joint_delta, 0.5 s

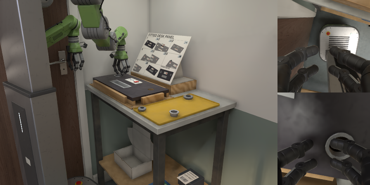R joints -33 29 24 47 138 123 80, 538 102 82, 0 1 -100, -2 100 1, 25, tips 18 -23 144, 18 18 143, -18 18 144, -18 -19 143. L joints -7 -66 62 120 67 -156 164, 244 180 154, 0 0 -100, 0 -100 0, 16, tips 18 16 146, 18 -16 147, -18 -16 147, -18 16 147. Torso joints 798. Base. Camera -514 -1011 448, 70 64 -32, 67 -74 -1

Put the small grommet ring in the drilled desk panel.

R594227692675383668324524t500490502i500515503m500515503r500486503 L501502498500500501498501i500500500m500500500r500500500 B500500500
